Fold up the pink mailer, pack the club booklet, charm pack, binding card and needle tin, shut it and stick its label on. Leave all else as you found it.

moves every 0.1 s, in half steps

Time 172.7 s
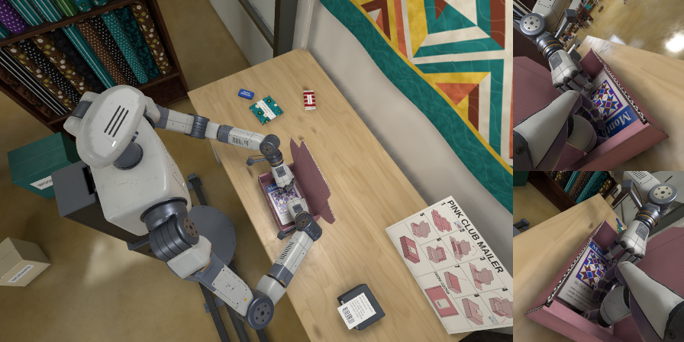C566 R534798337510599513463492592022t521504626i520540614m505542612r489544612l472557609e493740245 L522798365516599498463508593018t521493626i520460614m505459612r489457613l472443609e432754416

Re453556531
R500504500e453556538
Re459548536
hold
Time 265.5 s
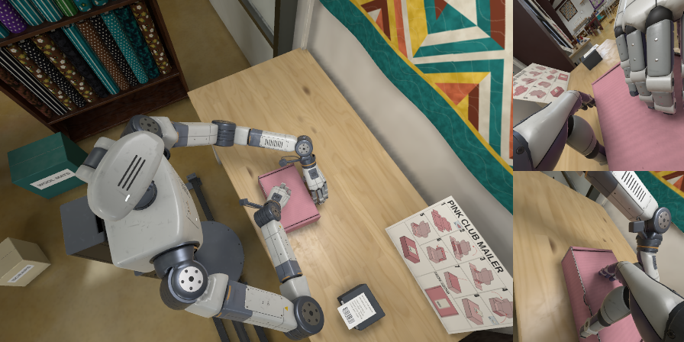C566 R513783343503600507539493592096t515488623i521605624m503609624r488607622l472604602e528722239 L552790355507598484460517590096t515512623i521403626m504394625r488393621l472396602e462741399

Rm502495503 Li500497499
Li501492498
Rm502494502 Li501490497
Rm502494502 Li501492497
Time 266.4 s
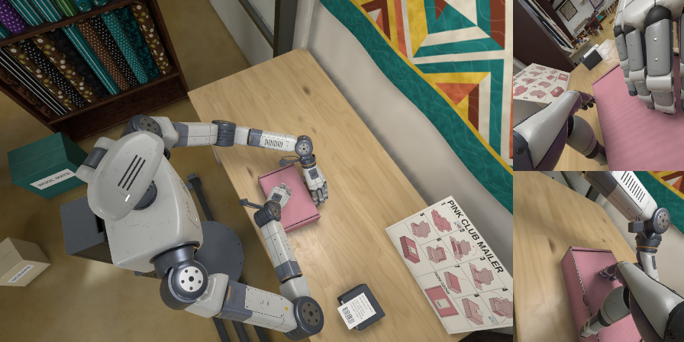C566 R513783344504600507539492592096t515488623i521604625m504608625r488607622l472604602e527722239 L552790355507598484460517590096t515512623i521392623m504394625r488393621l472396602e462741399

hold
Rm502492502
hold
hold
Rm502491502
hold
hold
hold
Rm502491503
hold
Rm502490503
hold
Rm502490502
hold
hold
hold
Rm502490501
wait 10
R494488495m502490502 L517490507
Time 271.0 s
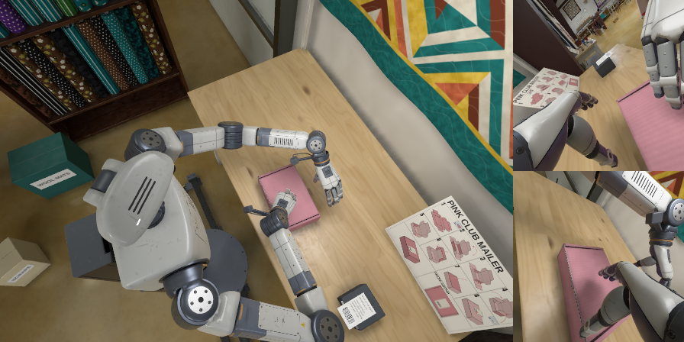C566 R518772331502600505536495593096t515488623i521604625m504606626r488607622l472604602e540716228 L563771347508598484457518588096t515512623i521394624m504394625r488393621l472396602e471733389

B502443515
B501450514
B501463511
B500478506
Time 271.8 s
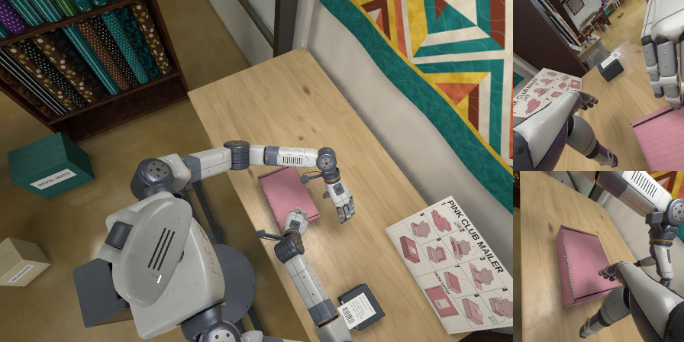C566 R526771315502600505532495595096t515488623i521604625m504606626r488607622l472604602e553716213 L570771333509598485453517587096t515512623i521394624m504394625r488393621l472396602e477733371

hold
hold
hold
hold
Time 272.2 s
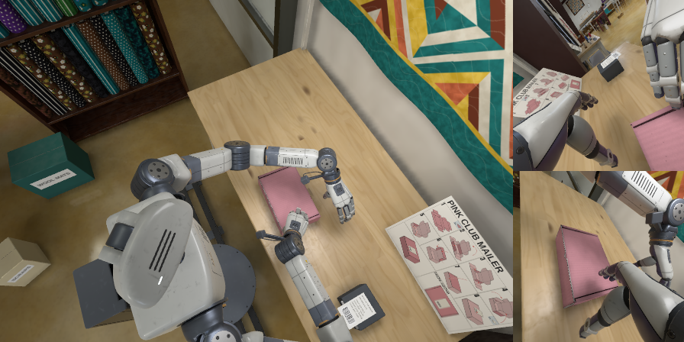C566 R527771314502600505532495595096t515488623i521604625m504606626r488607622l472604602e553716213 L570771332508598485453517587096t515512623i521394624m504394625r488393621l472396602e477733371

hold
hold
hold
R506502477515504493500t500510502i500490501m500490500r500489500l501492504 L468498527t500483502i500516502m500511501r500512500l500508504
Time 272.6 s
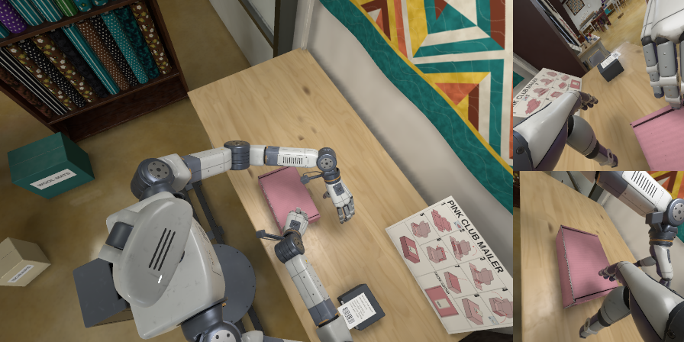C566 R527771314502600505532495595096t515488623i521604625m504606626r488607622l472604602e553716213 L570771332508598485453517587096t515512623i521394624m504394625r488393621l472396602e477733371

R511504455527506487500t500511502i500488501m500489500r500488500l501491505 L437496553t500482502i500517502m500513501r500513500
R512504438535508483500t500513501i500488500m500489500r500488500l500492504 L414494573497500499500t500484501i500514501m500512500r500513500l500507504
R510502438536508482500t500510499i500491499m500489499r500488500l500491503 L413492571497502499500t500489500i500510500m500511500r500513500l500505502
R512504438536508482500t500509499i500490499m500489499r500488500l500489502 L416494572t500488500i500510500m500511500r500513500l500515503
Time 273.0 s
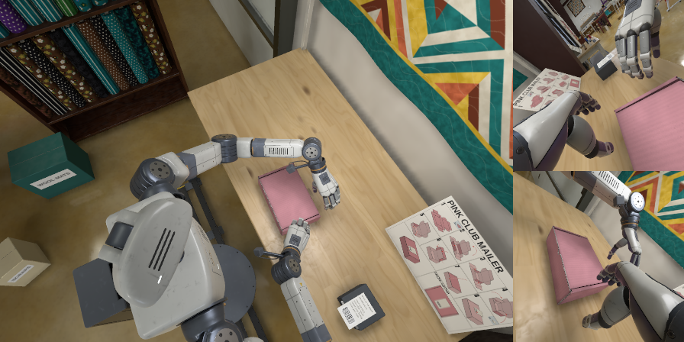C566 R529772305512596525535473590073t515502625i521589626m504592626r488592622l472593608e545720194 L556770344510598484454519587068t515493625i521412626m504408626r488409621l472404607e464736381

R515508439536508482500t500510500i500489500m500488500r500488500l500489501 L419496571498502501500t500487500i500510500m500512500r500512500l500510503
R515508439538508482500t500512500i500488500m500488500r500488500l500487500e425508402 L418496572t500489500i500511500m500512500r500512500l500516501
R513508440538508482500t500512500i500488500m500488500r500488500l500487500 L418494572498502501500t500491500i500512500m500513500r500512500l500513500
R513508440536508480500t500510500i500494500m500489500r500490500l500494500 L418494572498502501500t500491500i500513500m500513500r500512500
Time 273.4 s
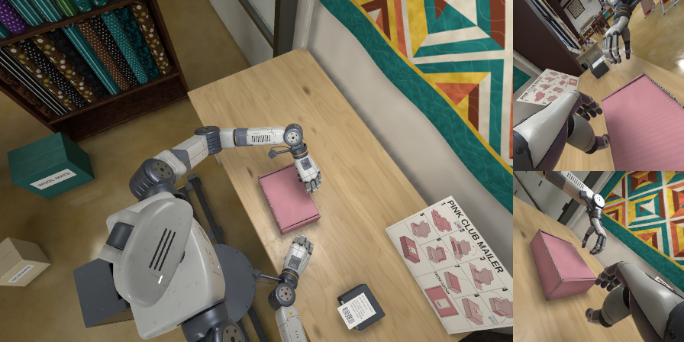C566 R533772295525585547535447578045t515516624i521575625m504577625r488576622l472576609e531722175 L541769358510598483454520587039t515479625i521426626m504424626r488425621l472424609e448736390

R515510439534508481500t500509500i500495500m500495500r500495500l500496500 L416496572t500491500i500513500m500513500r500512500l500511500
R515510441536508482500t500503500i500497500m500496500r500497500l500498500 L418496572498502501500t500490499i500507499m500511499r500510500l500510500e418478534
R513512441536508482500t500503500 L423496568t500496499i500505499m500506499r500505500l500505500
R513510440536508482500t501506499i500496500m500497500 L449496545t500496500m500504500r500503500l501504500
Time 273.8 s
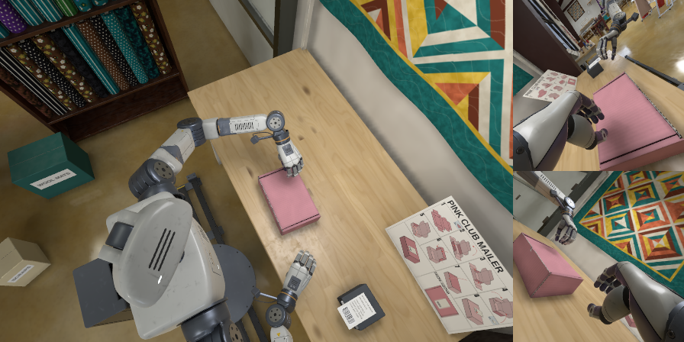C566 R536773284537568563531427561032t515523624i521570625m504570625r488570622l472572609e520722165 L524768372510598482455521587016t515469624i521438625m504438625r488438621l472435609e432732396

R516510438536508482500t500501500i501500500m499500500
R522510430536512482500t501509498i500495499m500498499 L499500503t500500501i500499500m499500500l500502500
R526512423535516483500t500498500i500501500m500501500 Lt500496499i500503500m500502499
R531512413525522486500 Lt500499500i500501501m500500499
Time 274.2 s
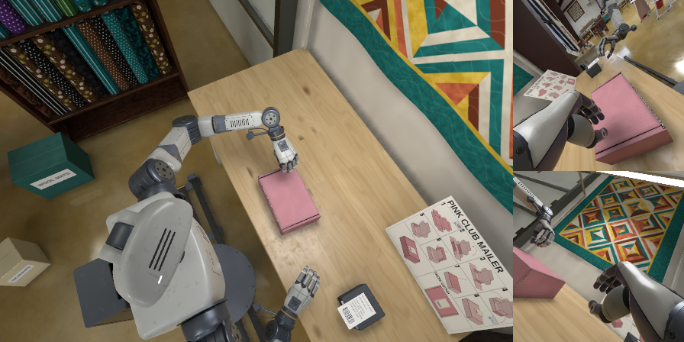C566 R540774271549547573525412540024t516529623i521566625m504569625r488570622l472572609e516722162 L522768374509598482455521587014t515468625i521439625m504440625r488439621l472437609e429732397

R539512408518528490500m500501501 Li500501500
R547510408507534496500 Lm500499500
R551510407502536499500
R553510408499538503500
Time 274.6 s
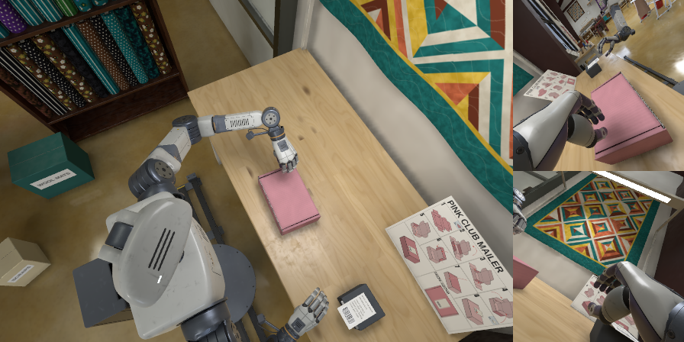C566 R549776253565539565528408528030t515524624i521569625m504570626r488570622l472572609e514719159 L522768374509598482455521587012t515467625i521440625m504440625r488439621l472437609e429732397

R551510409497538503500
R552512411497538503500
R550516419496534501500
R546530446496526501500
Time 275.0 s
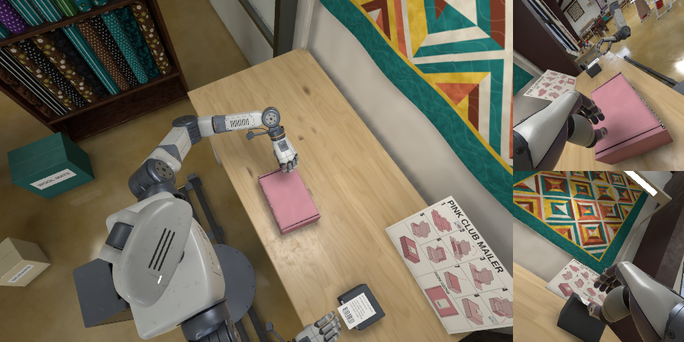C566 R558778237576541550535409522030t515524624i521569625m504570626r488570622l472572609e513716157 L522768374509598482455521587012t515467625i521440625m504439625r488439621l472437609e430732397

R537540476498516501500
R522532497
hold
hold
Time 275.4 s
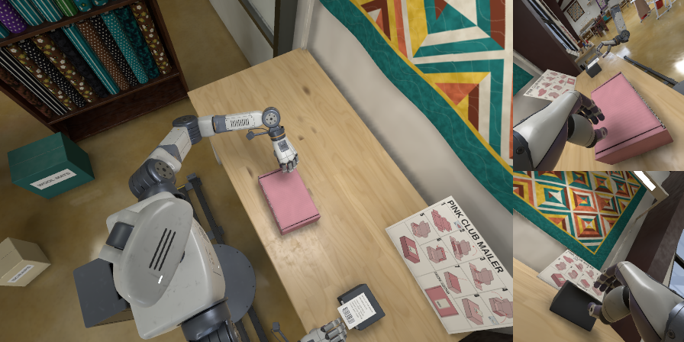C566 R564784232580542543537409519030t515524624i521569625m504570626r488570622l472572609e512720159 L522768374509598482455520587012t515467625i521440625m504439625r488439621l472437609e430732397

hold
hold
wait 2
R499502498
hold
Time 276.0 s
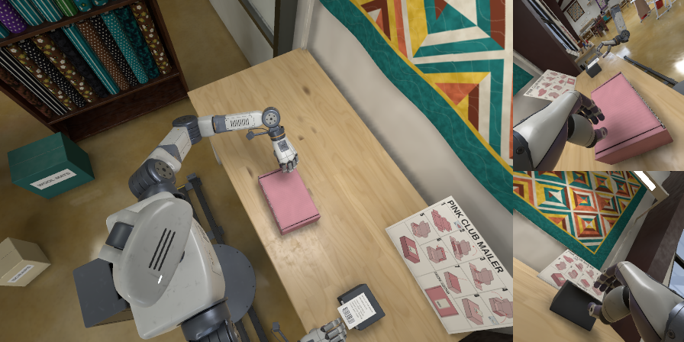C566 R564784232580542542537409520030t515524624i521569625m504570626r488570622l472572609e512720159 L522768374509598482455520587012t515467625i521440625m504439625r488439621l472437609e430732397

hold
hold
R517502514
R531504526500498500500
R542504535
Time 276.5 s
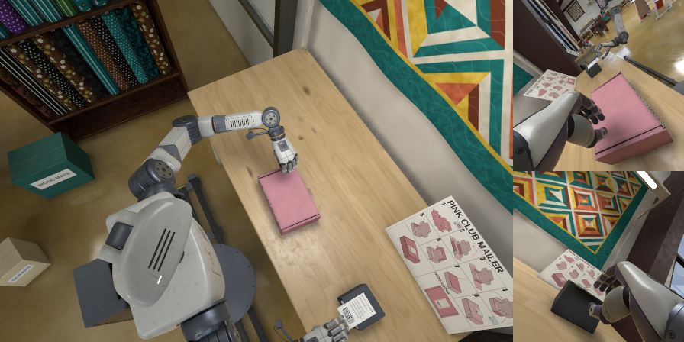C566 R567784234580542543537409520030t515524624i521569625m504570626r488570622l472572609e513721160 L522768374509598482455520587012t515467625i521440625m504439625r488439621l472437609e430732397

R539504532e515512516
R533502525
R524500518
R513500508
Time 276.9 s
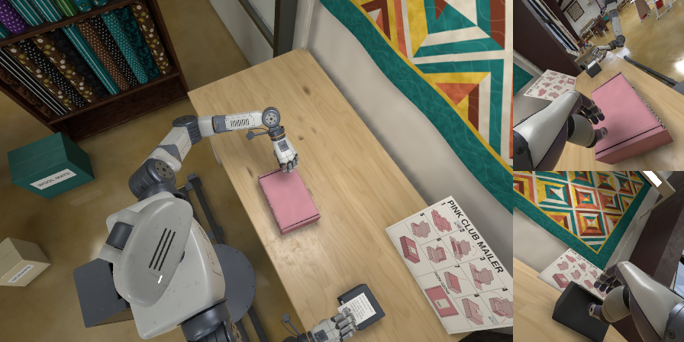C566 R573785239580542543537409520030t515524624i521569625m504570626r488570622l472572609e515724163 L522768374509598482455520587012t515467625i521440625m504439625r488439621l472437609e430731397

hold
hold
Rt500504500i500496500m500494499r500495500l500495500
R500500500
Ri500495500m500495500r500495500l500495500
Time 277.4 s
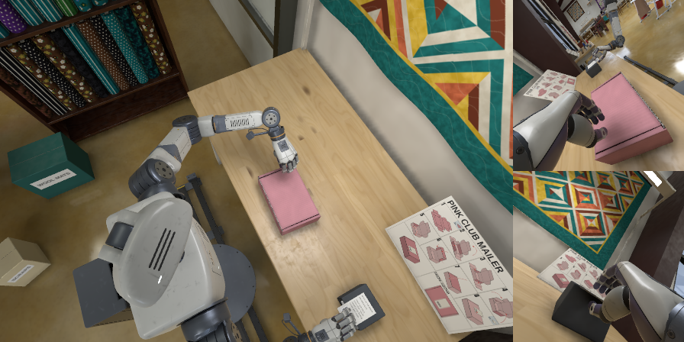C566 R574785239580542543537409520022t515527624i521565625m504564625r488566622l472568609e515724163 L522768374509598482455520587012t515467625i521440625m504439625r488439621l472437609e430732397

Rt500503500i500495500m500496500r500495500l500495500
Rt500503500i500495500m500496500r500495500l500495500
Ri500495500m500495500r500495500l500495500
Rt499503500i500495500m500496500r500495500l500495500
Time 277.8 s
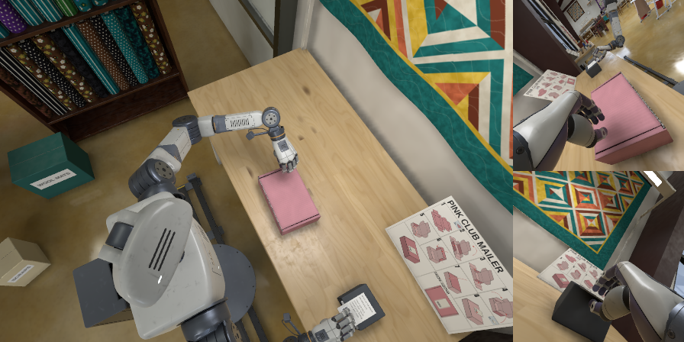C566 R574785239580542543537409520014t516530624i521559625m504560625r488560622l472562609e515724163 L522768374509598482455520587012t515467625i521440625m504439625r488439621l472437609e430732397

Rt499503500i500495500m500495500r500495500l500495500
Rt500504500i500495500m500495500r500495500l500495500
Rt500504500i500495500m500495500r500495500l501495500
Rt500504500i500495500m500495500r500495500l501495500
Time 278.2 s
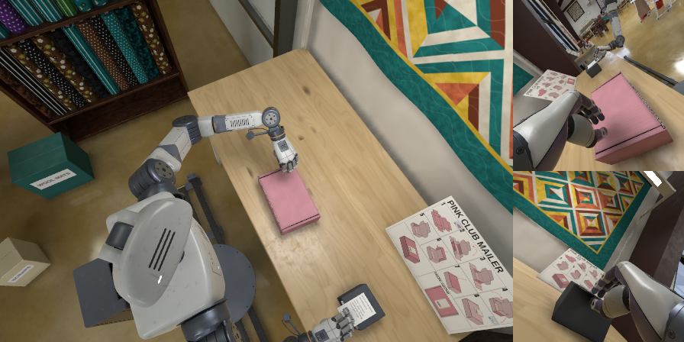C566 R574784239580542543537409520005t515535624i521554626m504554626r488554622l472555609e515724163 L522768374509598482455520587012t515467625i521440625m504439625r488439621l472437609e430732397

Rt500504501i500499500m500500499
Rt500504500m500501499
Rt500505500m500501500
Rt500504499i500495499m500499500r500498499l500497500
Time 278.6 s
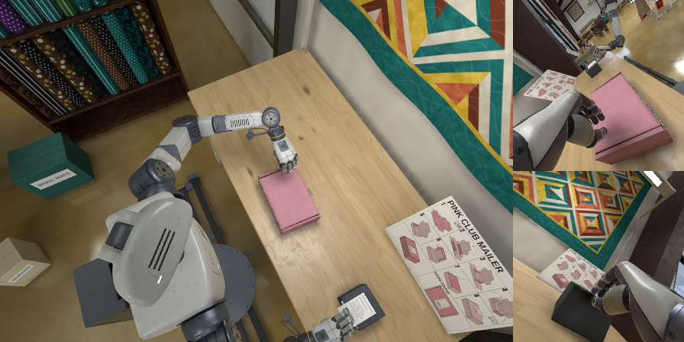C566 R574784239580542543537409520001t515538625i521555626m504555625r488552622l473553609e515724163 L522768374509598482455520587012t515467625i521440625m504439625r488439621l472437609e430732397

Rt501511496i499490497m500496499r500497498
Rt502518492i499486494m501494497r500495498
Rt502520492i499486494m501494497
Ri499486494r501496498l500499500
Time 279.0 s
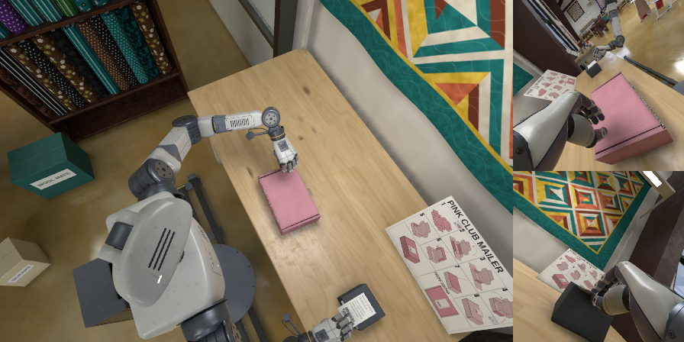C566 R574784239580541543536409520000t515541624i522552626m505553625r487551622l473550609e515724163 L522768374509598482455521587012t515467625i521440625m504439625r488439621l472437609e430732397

Rr501495498
R500504500499498503500
hold
hold
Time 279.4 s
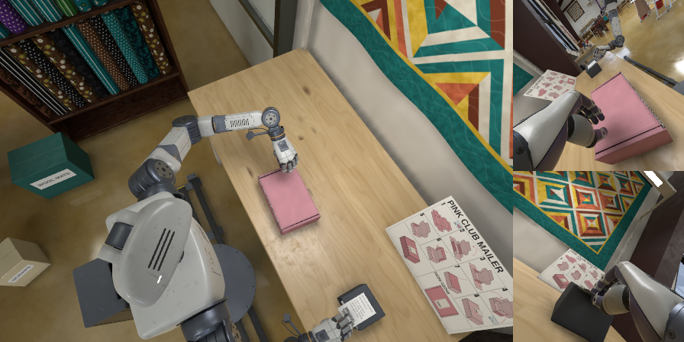C566 R574784239580542544537409521000t515541624i522553626m505553625r487551622l473549609e515724163 L522768374509598482455521587012t515467625i521440625m504439625r488439621l472437609e430732397

R498492501 L488500521498498501500
R497480499 L476500537
R496470499 L477500534500498500500
R495462497 L488500516
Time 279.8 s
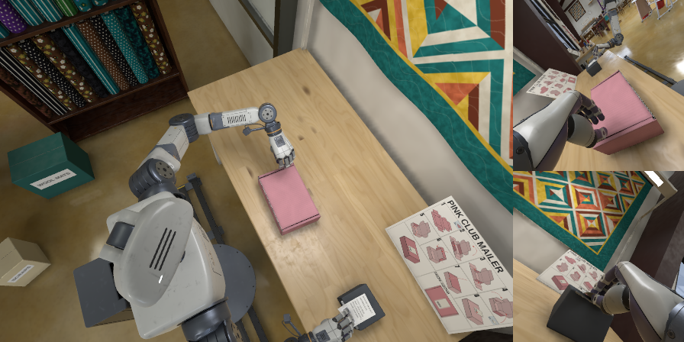C566 R573780239579543544537410521000t515543623i521551625m505551624r488548621l473549609e515721161 L518768379510598481454521587012t515467625i521440625m504439625r488439621l472437609e426730398

R492446496
R494430495t502513494i498489495m500497499r500500501
R492420500t502510496i499491496m500498499
R487420510
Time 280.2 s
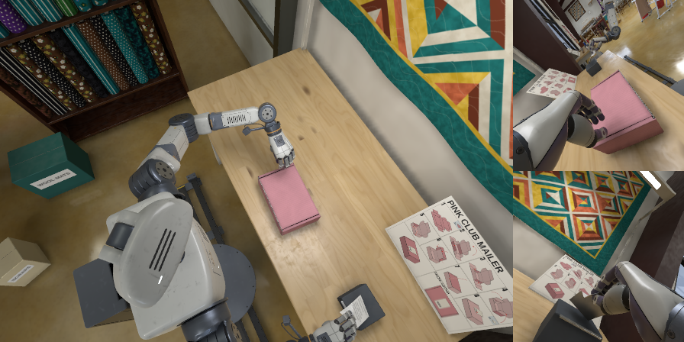C566 R572769239579543544537410521000t514542623i520551625m505551624r488547621l473549609e516711157 L518768379510598482454521587012t515467625i521440625m504439625r488439621l472437609e426730398

R475432535501502497500m500499500r500499500
R465450561
R457472585501502496500
R456490593499502496500
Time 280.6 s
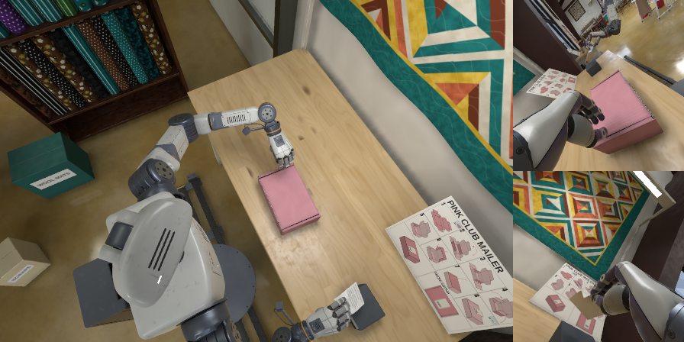C566 R566758249580542543536409520000t514542623i522550625m505552624r488547621l473549609e516712157 L518768379510598482454521587012t515467625i521440625m504439625r488439621l472437609e426730398

R455498598499504496500e503586543
R455498598e500588552
R455498598499502498500e497588558
R454500596499502498500t504510496m500498499r500499499
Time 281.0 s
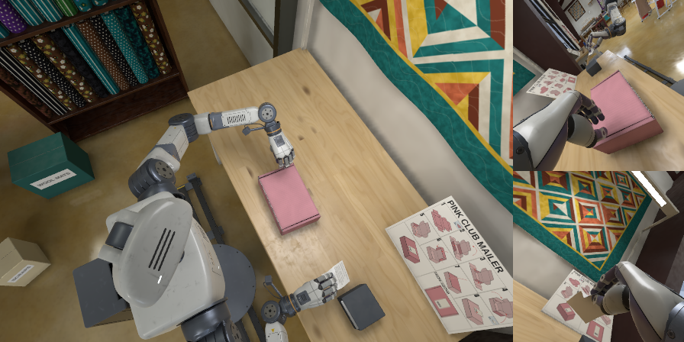C566 R556758270582540540535409520000t515542623i522550625m505552624r488547621l473549609e516729167 L518768379510598482454521587012t515467625i521440625m504439625r488439621l472437609e426730398

R455498598499502498500
R457498597499502496500
R455498598
R455498598499502498500e482572591
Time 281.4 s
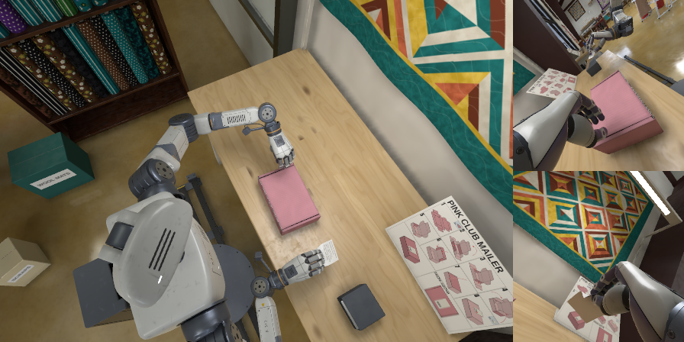C566 R548757289584539538534408520000t515542623i522550625m504551624r488546621l473549609e512746182 L518768379510598482454521587012t515467625i521440625m504439625r488439621l472437609e426730398

R454498596499502498500e483564593
R454498596499502496500e478560599
R454500596499502496500e474554598
R455498598499502498500e471546603
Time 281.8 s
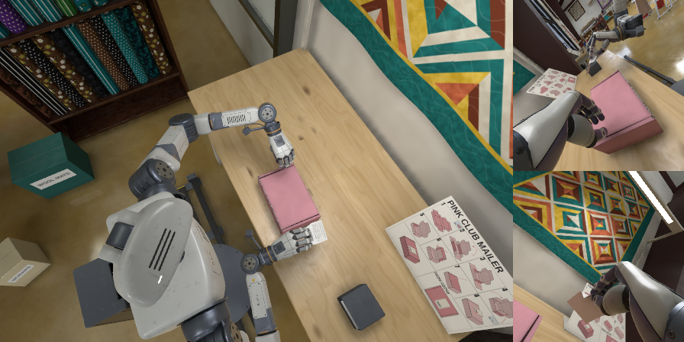C566 R540757305585538536532407520000t515542623i522550625m504551624r488546621l473549609e508758201 L518768379509598482454521587012t515467625i521440625m504439625r488439621l472437609e426730398

R453498598499502498500e469538604
R455498598499502498500e468530604
R455498598499502498500e468524604
R455498598499502498500t504512496i498491496m500498499e465516603
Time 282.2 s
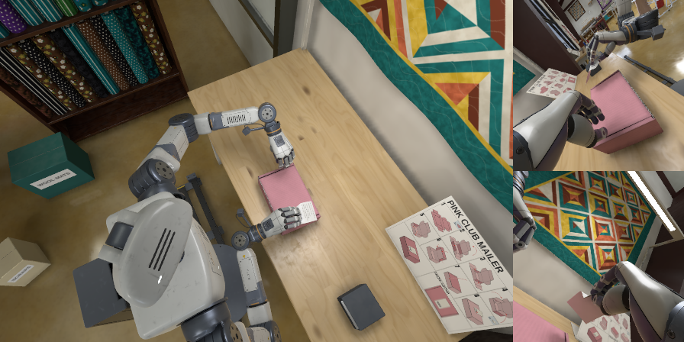C566 R531757324587536535531407520000t515542623i522550625m504551624r488546621l473549609e502765221 L518768379510598482454521587012t515467625i521440625m504439625r488439621l472437609e426730398

R453498596497502499500t504511496e463510604
R457498591497502499500t505513495i498490496m500497499
R470498559t505515494i499489495
Rt505517493i499487495m500497498
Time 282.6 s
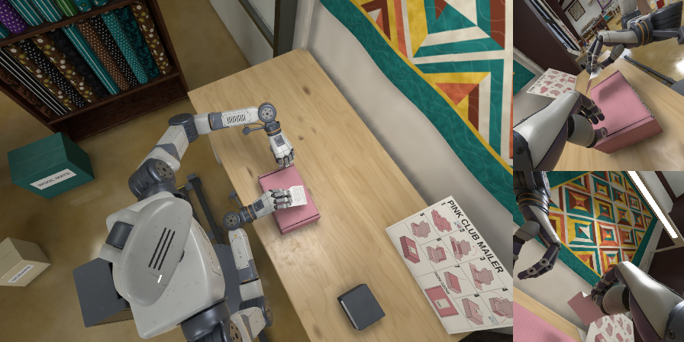C566 R523756341588536533530407520000t515542623i520551625m504551624r488546620l473549609e495766239 L518768379510598482454521587012t515467625i521440625m504439625r488439621l472437609e426730398

Rt505515494i499488495
R501500497t505510496i499491496m500499499
Rm500499500
R501510504495494497500 L508502491
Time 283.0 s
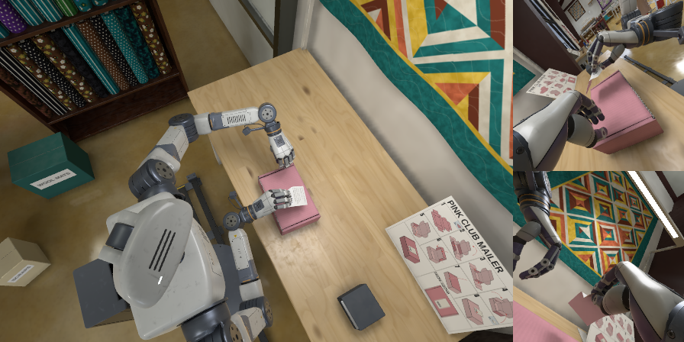C566 R523756341587536533531407520000t515542623i520551625m504551624r488546620l473549609e495766239 L518768379510598482454521587012t515467625i521440625m504439625r488439621l472437609e426730398

R505526509486486496500 L522506476
R507540510479478494500 L536510462
R510544512475476493500 L541510458
R507542510477478493500 L543510455
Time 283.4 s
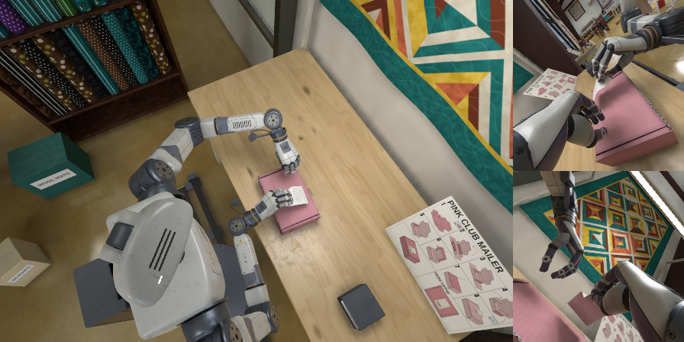C566 R524763344584537539524409535000t515542623i520551625m504551624r488546620l473549609e500765235 L524769373509598481455521587012t515467625i521440625m504439625r488439621l472437609e431733396

R505536509484482495500 L541510458
R502530506491490497500 L539512458
R501524502 L539510458
R497522499 L531508465
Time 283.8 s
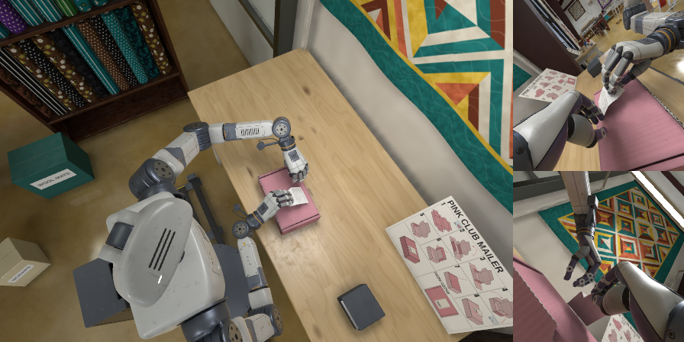C566 R525769345582538542518412543000t515542623i520551625m504551624r488546620l473549609e503764233 L533772364509598481455521587012t515467625i521440625m504439625r488439621l472437609e439736392

R492520496 L517504480
R491518497
R489518497
R489518497500498500500
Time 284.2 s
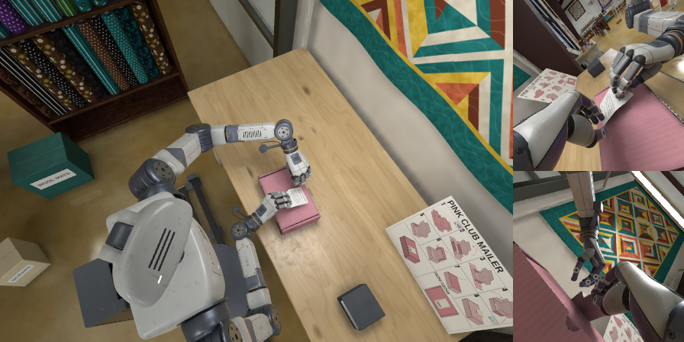C566 R523772344582538542518412543000t515542623i520551625m504551624r488546620l473549609e502765233 L534772363509598482454521587012t515467625i521440625m504439625r488439621l472437609e441736391

R491520497
R494516495
hold
hold
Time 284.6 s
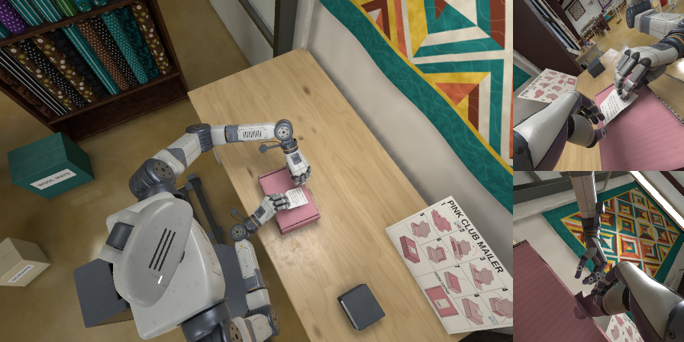C566 R522775344582538543518412543000t515542623i520551625m504551624r488546620l473549609e501765232 L534772363510598482454521587012t515467625i521440625m504439625r488439621l472437609e441736391

hold
L508506479
L514512458
R500500500 L518518444
L516522451
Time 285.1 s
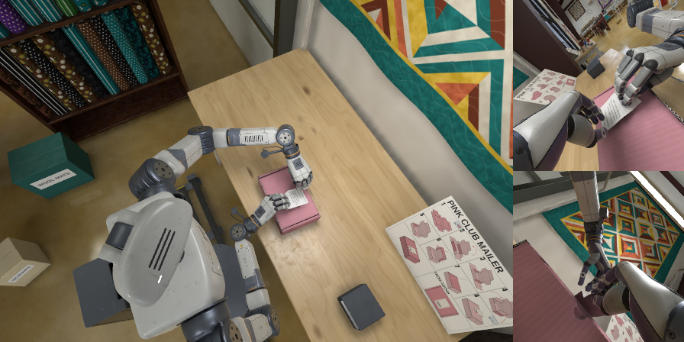C566 R522775344582538543518412544000t515542623i520551625m504551624r488546620l473549609e501765232 L536774356509598482454521587012t515467625i521440625m504439625r488439621l472437609e443738389

L510530465
L505536484
L501534496
L500526500e497502497
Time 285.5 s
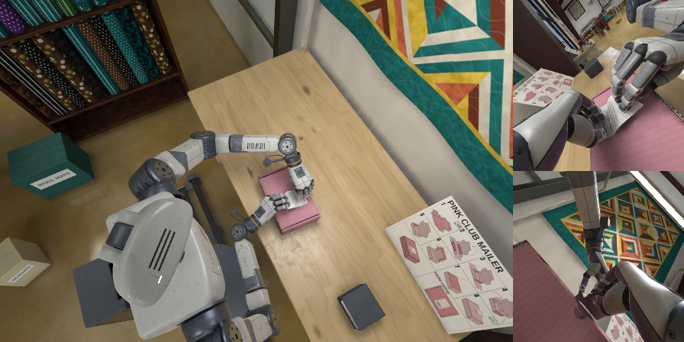C566 R522775344582538543518412544000t515542623i520551625m504551624r488546620l473549609e501765233 L538780352509598481454521587011t516466624i521440625m504439625r488439621l472437609e444741386

Rt505511496i500490496 L500524500e497500499
Rt505513495i499489496m500498499 L500528500
Rt505516494i499488495m500497498 L499528498t497504501
Lt497506501
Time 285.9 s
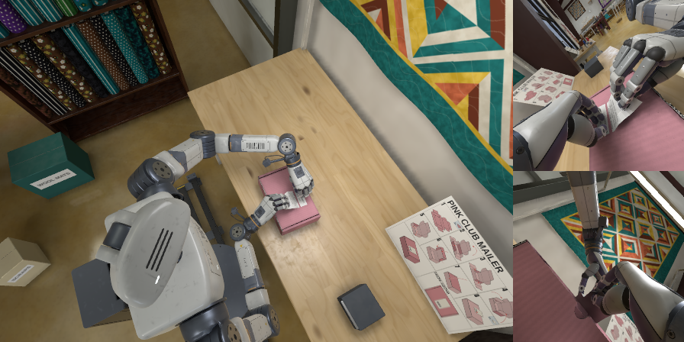C566 R522776344582538543518412544000t515542623i520551625m504550624r488546620l473549609e501765233 L537780352510598482454521587007t517462623i521440625m504439625r488439621l472437609e444740387

Rt506517493i499487494 Lt496507502
Lt496508502
Lt495509503
Rt503508497i500493497m500499499
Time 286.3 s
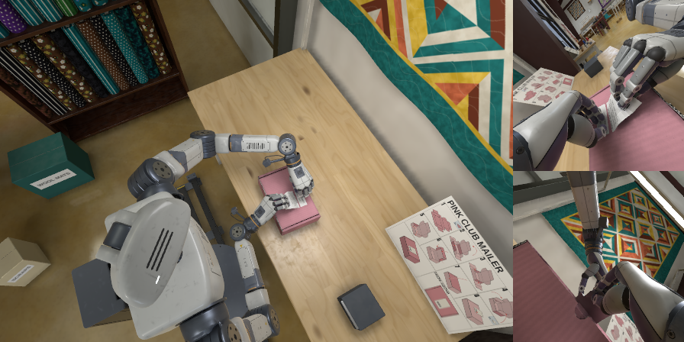C566 R522776344582538543518412544000t515542623i519551625m504550624r488546620l473549609e501765233 L537780352510598482454521587008t517462623i521440625m504439625r488439621l472437609e444740387

Rt501500500i501499500m500500501 Lt494510503
Rt500498500i501502500m500502500r500502500l500502500 Lt494511503
Rt500496500i501504500m500504500r500505500l499504500 Lt494512503
Rt500491500i500511499m500509500r500512500l499514501 Lt494512503
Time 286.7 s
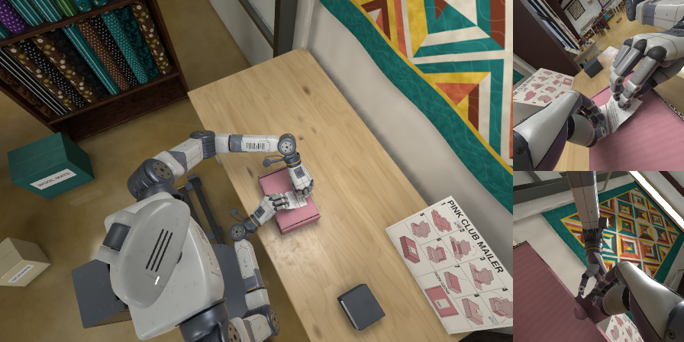C566 R521775344582538543518412543000t515539624i520552626m504551624r488547620l473550609e501765233 L537780352510598482454521587009t516463623i521440625m504439625r488439621l472437609e444740387

Rt500490500i501511500m500509501l500512500 Lt494513502
Rt500490500i500507500m500507501r500509501 Lt494513502
Rt500492500r500507501l501505499
Rl500503500 Lt493514502
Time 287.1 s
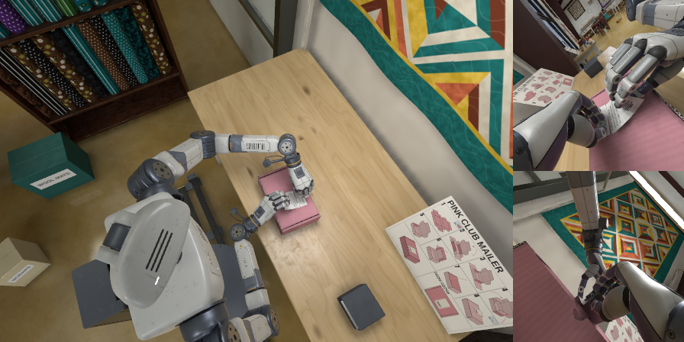C566 R521775344582537543518412543015t515532623i521563625m504561625r488560621l472563609e501765233 L537780352510598482454521587010t516464624i521440625m504439625r488439621l472437609e445740387

Rt500493501 Lt493514503
Rt500502501
Rt500505500 Lt494515503
Rt500505500
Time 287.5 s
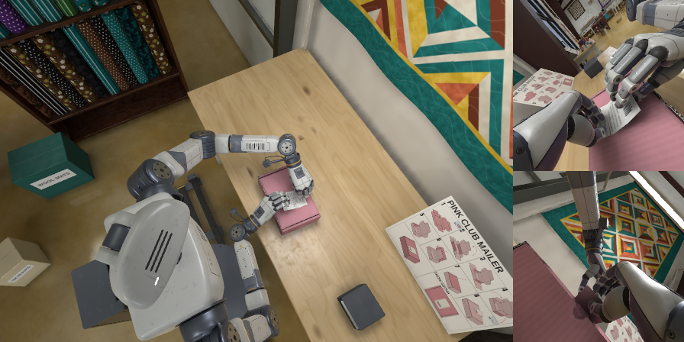C566 R521775343582537543518412543019t515528624i520562625m504562625r488563621l472565609e501765233 L537780351510598482454521587010t515465624i521440625m504439625r488439621l472437609e445740387

hold
Lt494516502
R508504504
R510504505 Lt495516502
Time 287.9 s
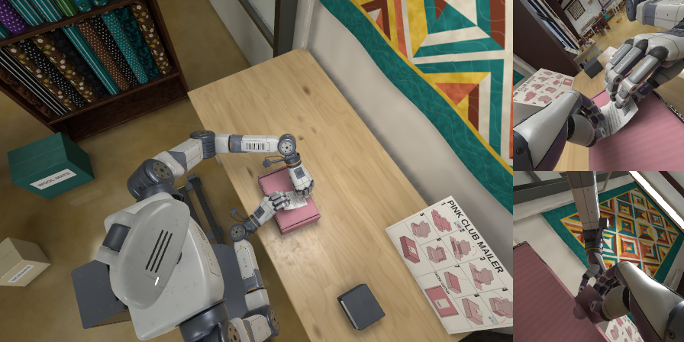C566 R521775343582538543518412543016t515531624i520562625m504562625r488563621l472565609e501765233 L537780351510598482454521587010t515465624i521440625m504439625r488439621l472437609e445740387

Lt495516502
Lt495517502
hold
hold
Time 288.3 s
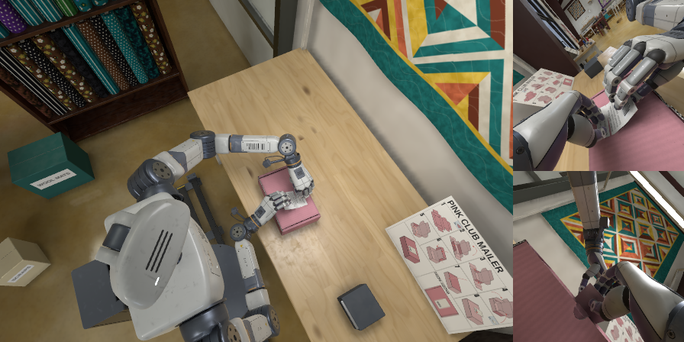C566 R522775344582538543518412543016t515531624i520562625m504562625r488563621l472565609e501765233 L538780351510598482454521587011t515466624i521440625m504439625r488439621l472437609e445740387

R498502501
R491504499 Lt495517502
R484504497
R484504495
